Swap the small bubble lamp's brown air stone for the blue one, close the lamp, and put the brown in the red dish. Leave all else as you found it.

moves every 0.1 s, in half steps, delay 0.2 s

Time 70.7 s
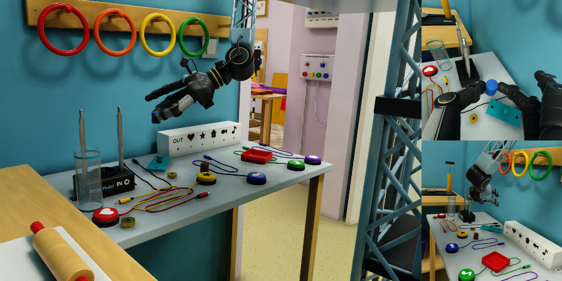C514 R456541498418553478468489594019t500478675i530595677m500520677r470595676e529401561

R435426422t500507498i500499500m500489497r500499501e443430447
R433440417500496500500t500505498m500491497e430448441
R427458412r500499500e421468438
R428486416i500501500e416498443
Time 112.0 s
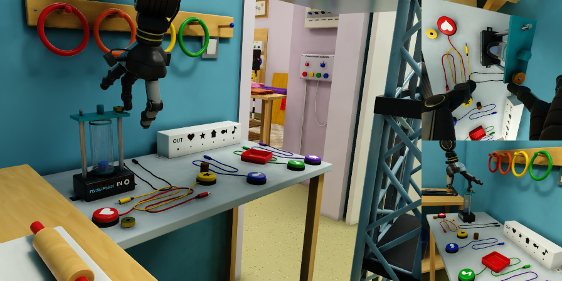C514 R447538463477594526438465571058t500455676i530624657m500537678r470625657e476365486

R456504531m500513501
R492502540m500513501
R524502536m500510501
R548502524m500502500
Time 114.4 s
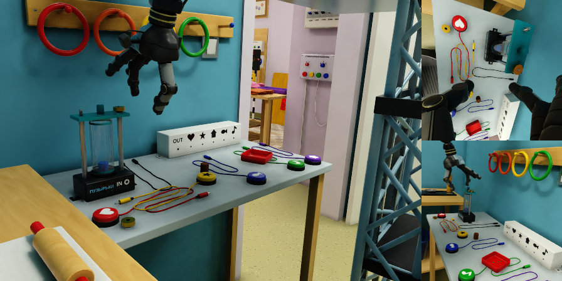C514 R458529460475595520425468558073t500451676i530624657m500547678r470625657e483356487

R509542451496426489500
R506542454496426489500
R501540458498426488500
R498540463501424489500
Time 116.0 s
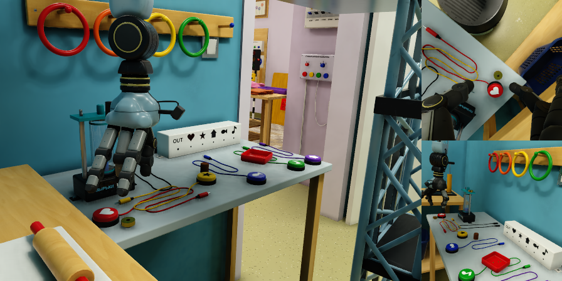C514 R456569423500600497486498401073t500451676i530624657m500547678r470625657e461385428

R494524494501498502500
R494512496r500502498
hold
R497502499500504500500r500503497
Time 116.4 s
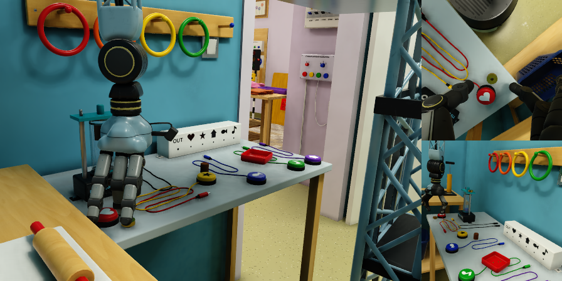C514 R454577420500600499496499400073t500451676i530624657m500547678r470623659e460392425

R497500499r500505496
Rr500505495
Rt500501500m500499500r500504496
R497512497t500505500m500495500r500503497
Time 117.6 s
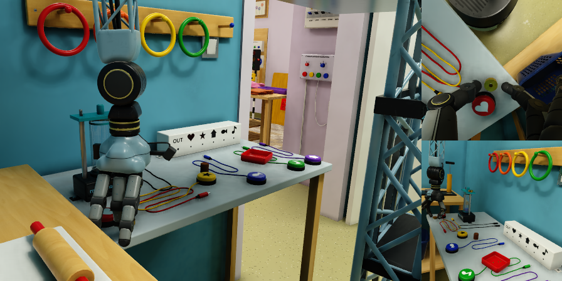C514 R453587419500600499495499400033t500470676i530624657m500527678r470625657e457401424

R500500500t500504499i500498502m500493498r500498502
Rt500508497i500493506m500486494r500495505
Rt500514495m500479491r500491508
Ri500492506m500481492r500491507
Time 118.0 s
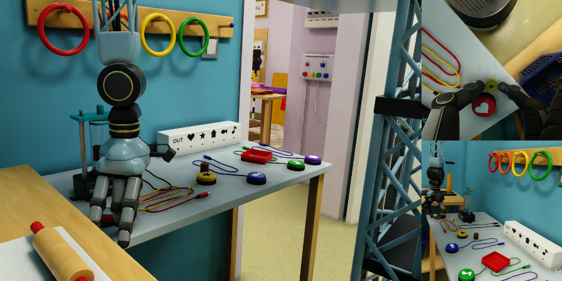C514 R453587419500600499494499400023t500474676i530622659m500521677r470623658e457402424

R500492500t500514495i500492506m500481493r500492506
R500484500t500514495i500492506m500482494r500492506
R502464499500502500500i500492505r500492505
R504444499500504500500i500492505r500492505
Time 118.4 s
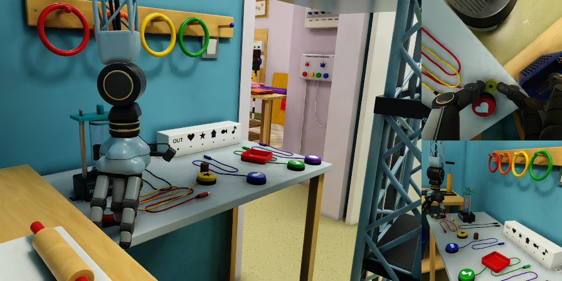C514 R453585419500600499494499400021t500475675i530613666m500520677r470613666e458400424

R507420496500512500500i500492505r500494504
R508404493500522500500i500492505m500481493r500493504
R506396494500534500500i500492504
R503398497500542500500r500497502
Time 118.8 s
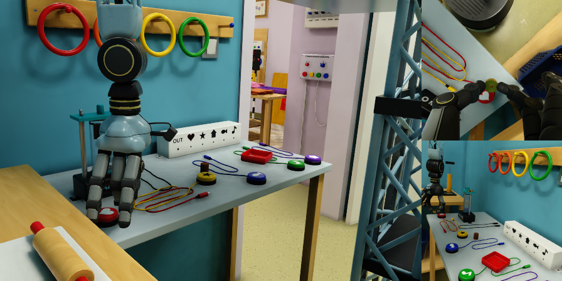C514 R454570418499600498485498401021t500475675i530603672m500520677r470605672e462385424

R494404506500548500500r500497501
R486410515499552498500i500496502
R475418527499554498500e546430491
R466426537500556500500r500497501e541442484
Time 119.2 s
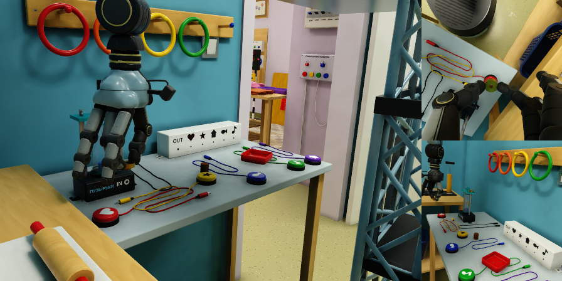C514 R453550419499600499453498412021t500475675i530597675m500520677r470599675e472366424

R457432542500558500500r500496502e535452486
R452438547500556500500e530464488
R450450554501556497500e523478486
R447456555502556499500e516488484
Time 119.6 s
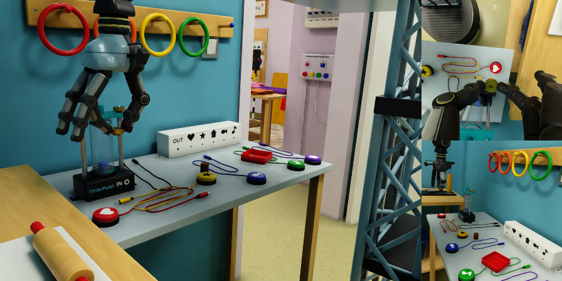C514 R445535428498600499422498438021t500475675i530595677m500520677r470596676e479355422

R442460559502552499500e508496485
R439464564500550500500e501504489
R434472570500546500500e491514497
R431480573501540502500e482522504
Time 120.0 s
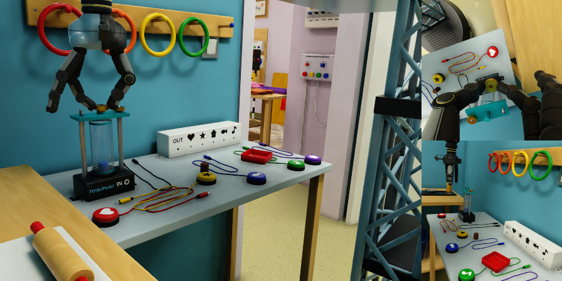C514 R433527440499600500404499472021t500475675i530595677m500520677r470595676e481354420

R433492570501530502500
R441508564500520500500
R459522543500510500500
R482528521
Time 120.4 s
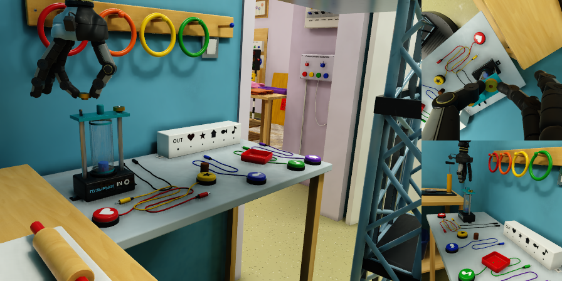C514 R419525455499600500400499496021t500475675i530595677m500520677r470595676e476359423

R495522504
hold
R500502500501500502500
hold
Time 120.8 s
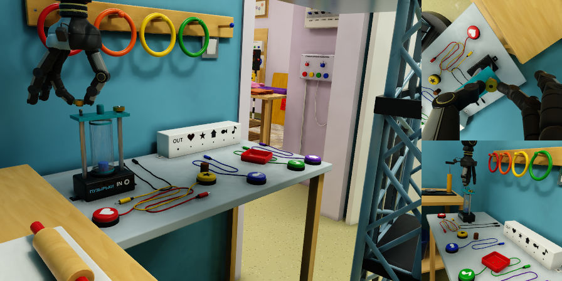C514 R417529457499600500400499497021t500475675i530595677m500520677r470595676e473364425

hold
R503504501
R504508501
R504510501
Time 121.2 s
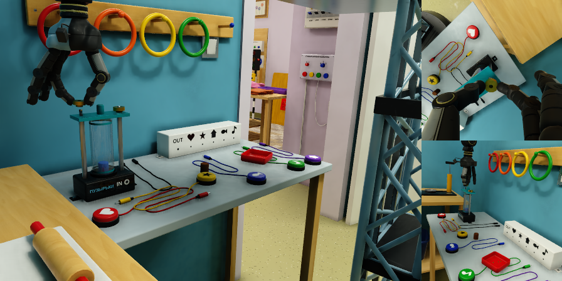C514 R417530457498600500400498497021t500475675i530595677m500520677r470595676e473364425

R502508499
R500506500
hold
hold
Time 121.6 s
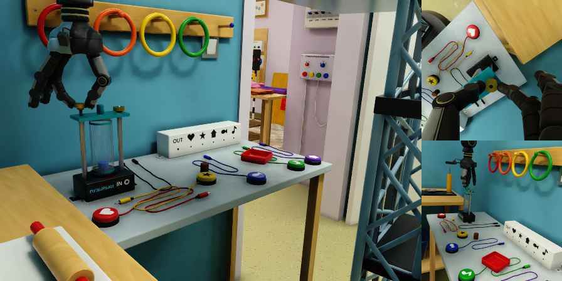C514 R417531458498600500400498497021t500475675i530595677m500520677r470595676e472364426

R500508500
R500514500
R502516499
R500510500500508500500
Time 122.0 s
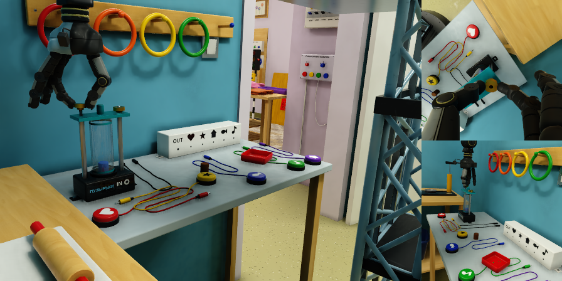C514 R417532458498600500400498497021t500475675i530595677m500520677r470595676e472365426

R500502500500542500500e500514466
R501500502501580502500
R500500500501598502500
R501500502500600500500
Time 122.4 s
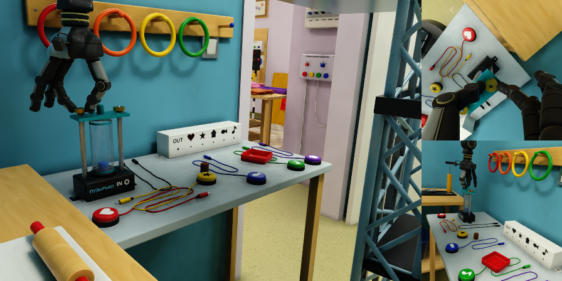C514 R417534457499600500403499526021t500476675i530595677m500521677r470595676e471368420

R501500502500596500500e503530440
R500500500500592500500
R500500500501588502500
R498498501501558502500
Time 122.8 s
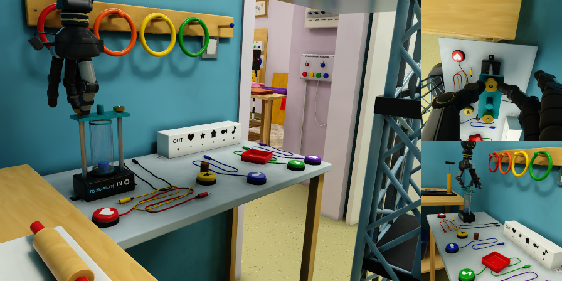C514 R418534457499600501443499582021t500476675i530595677m500521678r470595676e472374409

hold
R498500501502502499500
hold
R500498500500500500500
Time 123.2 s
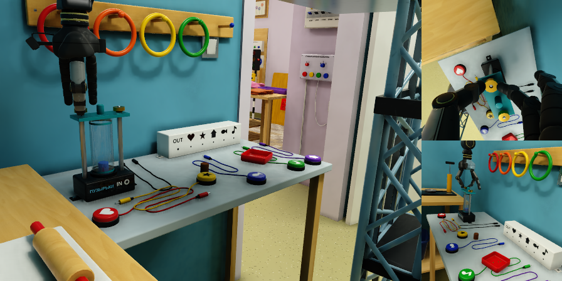C514 R418534457499600501467498594021t500475675i530595677m500520678r470595676e472376406

Rt500511496m500485494
Rt500504499m500494498
R500498500500498500500t500499500m500501500
R499498498504490501500e506498487
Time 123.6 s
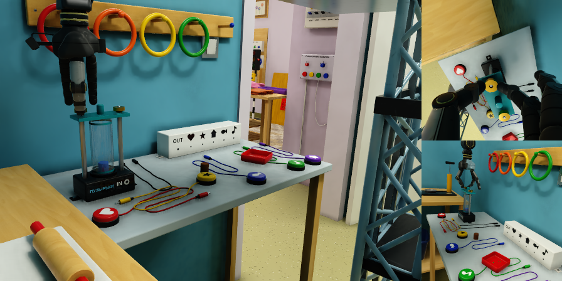C514 R418534457500600501467499594022t500475675i530595677m500521678r470595676e472376406

R501498497508482504500t500499500
R506500492515476506500t500499500m500501500
R510504491520472508500t500497500m500502500e522492463
R511510488523470513500t500493500i500509496m500508500r500508496e522492463
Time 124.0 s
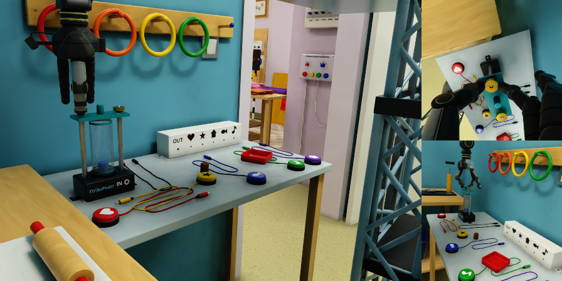C514 R418534457497600507457493590026t500474675i530595677m500523678r470595676e474375403

R509514489524470515500t500490500i500517491m500512499r500517491e518488477
R503518484523472518500t500487500i500518489m500515499r500517490e511488490
R498518480522476516500t500487501i500515490m500516499r500516489e504486507
R510512484516484510500t500488500i500513491m500509500r500512491e501480521
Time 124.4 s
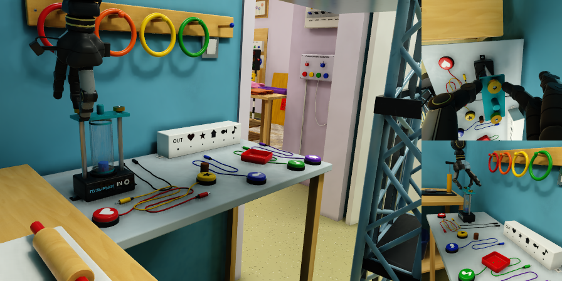C514 R418536455483596521441474576046t500465675i530608670m500535678r470609670e478372398

R527504491506494504500t500493500i500512491m500503500r500512491e498472539
R546502500t500497500r500508493
R556500503i500505496r500505496
R555502488m500494500e496466564
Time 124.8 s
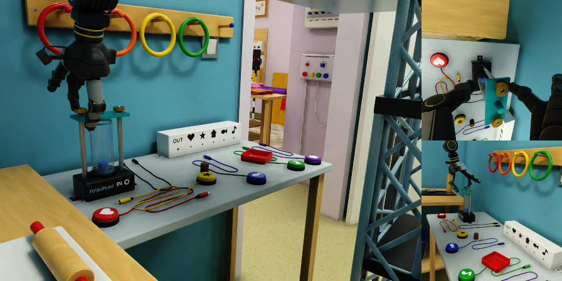C514 R423538453477594526438465570069t500455676i530623659m500548678r470622659e477367405

R543500469i500501499m500490500e504478526
R515500461m500489500
R488502462m500489499
R466504467i500502498m500492499
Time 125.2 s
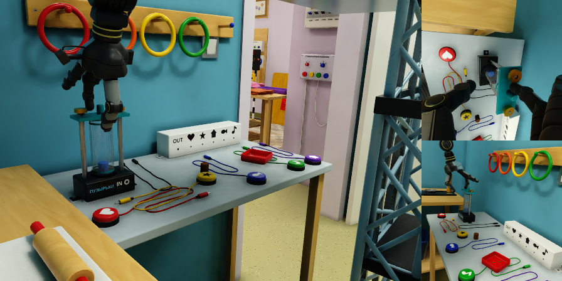C514 R431537449477594526439465571067t500455676i530623658m500545678r470625657e478362412

R448506481
R446502501m500502501
R452500522500498500500m500506502
R470500537m500510502
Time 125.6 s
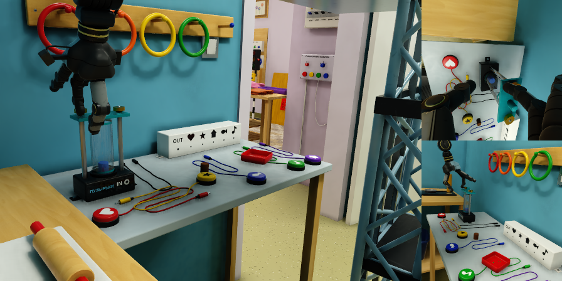C514 R423538445478594526438466571054t500455676i530623659m500532676r470624657e482372391

R501500542m500512502
R531502536m500512502
R550502526m500507501
R555500507m500499500e486452606
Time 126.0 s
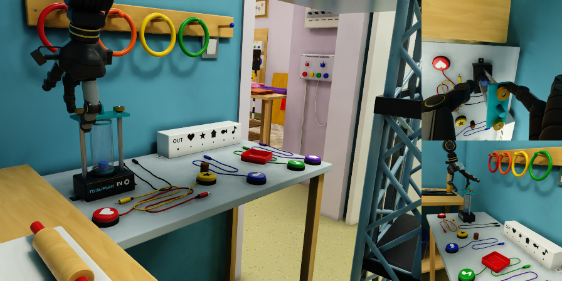C514 R421538451477594526437465570069t500455676i530623659m500547679r470624657e478369401

R549498484m500495499
R535500465m500492499
R504500461m500491499
R477502463m500490499
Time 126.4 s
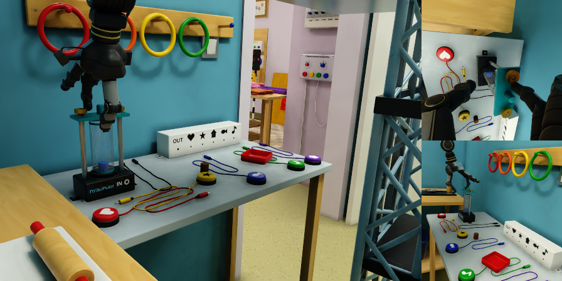C514 R431538450477594526438465570072t500455676i530623659m500551679r470624657e477362415

R455502466m500489499e523540391
R435502469m500488499e517546410
R422502479m500489499e503538451
R418504487m500491500e488522496
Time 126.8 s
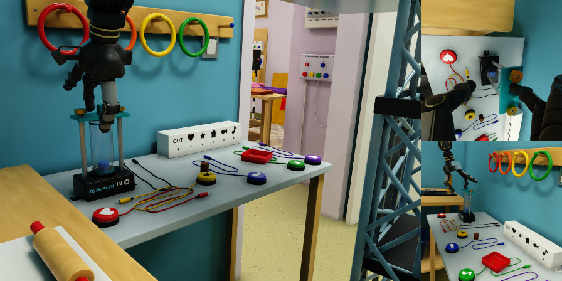C514 R429537450479594528444465575066t500455676i530623659m500544678r470624657e481370395

R492506496500500500500m500494501 B500500500
Rt500499500
R542504514499502496500
Rm500483499
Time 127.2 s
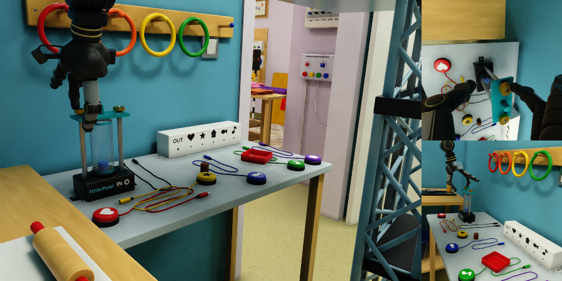C514 R426537449479593531446463576073t500455676i530623659m500552678r470624657e482371390

Rm500483499
R498508494t500498500m500491499
R502504499497492497500
R507500508495486497500t500498500m500493500
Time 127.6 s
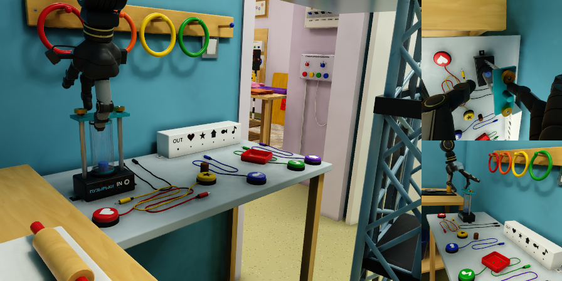C514 R427537452480593530446464576064t500455676i530623659m500542678r470624657e481371392

R509498516494484496500m500493500
R508494516494484496500m500496500
R508486510m500503500
R500478506498496501500m500507500
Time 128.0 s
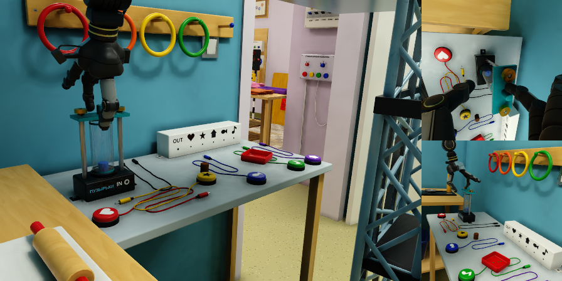C514 R429537454479594526438467571060t500453676i530623659m500537678r470624657e477363412

R477484499m500508500
R447494498
R438500497
R463500497
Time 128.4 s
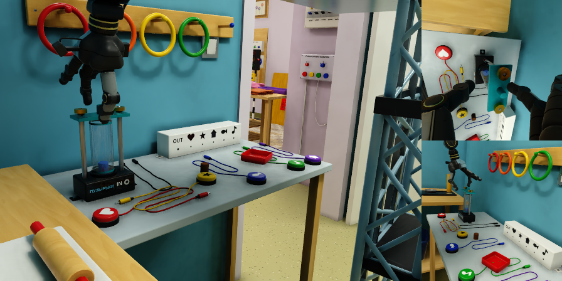C514 R424534455478595524437467570068t500453676i530623659m500544678r470624657e479364408

hold
hold
R500500500
R497502499t500502500i500502498m500498500
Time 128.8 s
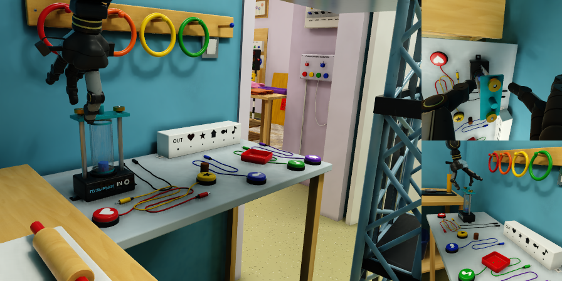C514 R420534455478595524437467570068t500453676i530623659m500545678r470624657e479368401

R499508503t500505499i500501499m500492499r500499500
R500516506t500501500i500502498m500500501r500500499
R501520504t500503500i500502498m500496500
R502518499t500500501i500503497m500502501r500505496
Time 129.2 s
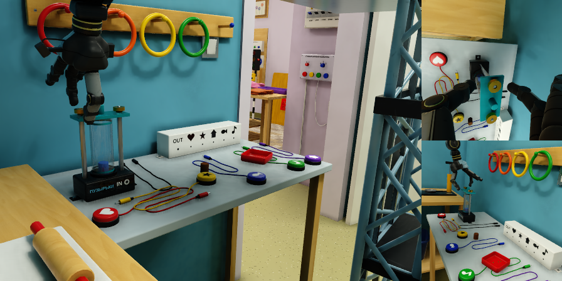C514 R419536455478594525437467570062t500455675i530622659m500541677r470621660e478369403

R501510497r500505496
Ri500504496
Rm500501500r500503497
Rr500501499
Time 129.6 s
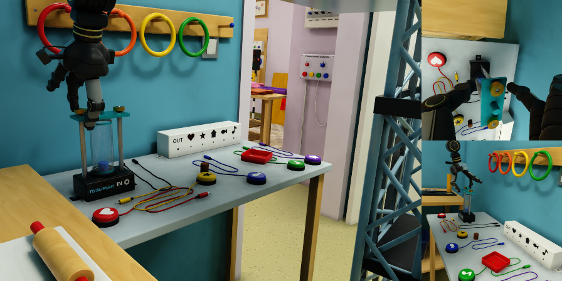C514 R419538455478594525437467570063t500455676i530622660m500542678r470624658e476370404

R501500496
R495498485501500502500
R497498478
R512498486
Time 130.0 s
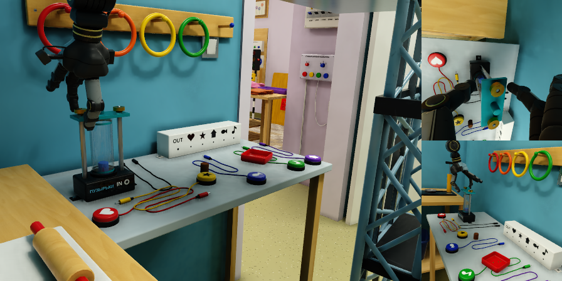C514 R419538454478594525437467570064t500455676i530622660m500543678r470625657e477370403

R532500502
R548502512
R556502505
R551500481m500492499
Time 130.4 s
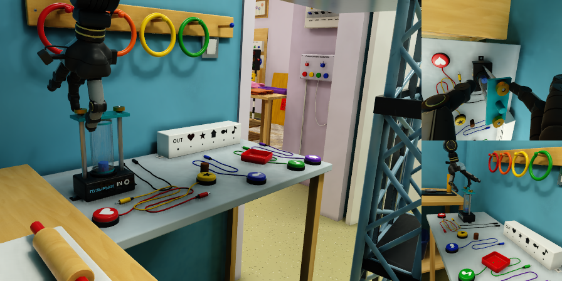C514 R424538453477594525437466570070t500455676i530622660m500549679r470625657e476366409

R534500463m500490499
R505502456m500489499
R474500460m500490499
R453500473
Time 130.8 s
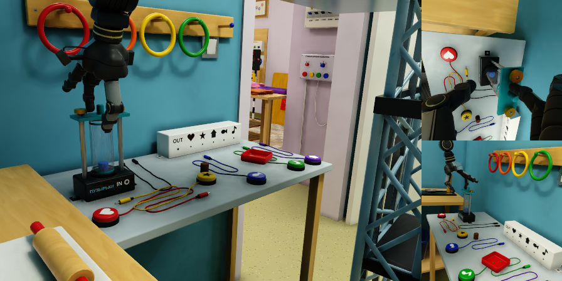C514 R431538448477594525438466571063t500455676i530622660m500541678r470625657e477363412

R445500493m500501500e515546411
R451500516m500505501e500538460
R463500533m500508501e487520504
R490502541m500511502e479494545
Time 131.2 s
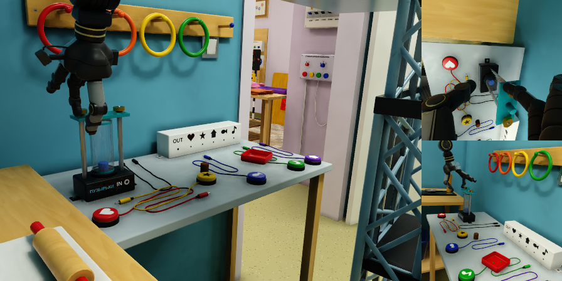C514 R421538445478594525437467570053t500455676i530622660m500532676r470625657e481371394

R519502540m500512502e477472577
R548502531m500509501
R559500514e487456597
R555498488m500496500e500468552
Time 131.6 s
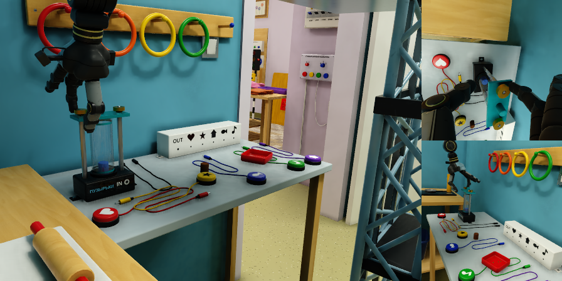C514 R423539452477594525437466570071t500455676i530622660m500550679r470625657e476367408

R541500465m500493500e508484506
R510500459m500492500e516504453
R479502461m500489499e521524405
R453500465m500488499e522538400
